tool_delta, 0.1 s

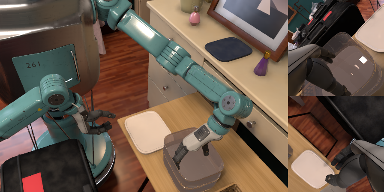R -103 643 558, 81 41 43, -36 91 -20, 26, tips 15 26 125, 21 67 126, 4 67 126. L 161 697 460, 6 100 -2, 92 -5 39, 94, tips 13 0 126, 23 -111 122, 5 -107 127. Camera 1493, 1 69 73, 100 -1 0

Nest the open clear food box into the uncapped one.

R500500500500500500501t500500500i500501500m500501500 L501500505499501500502t503509497i498513503m499506498
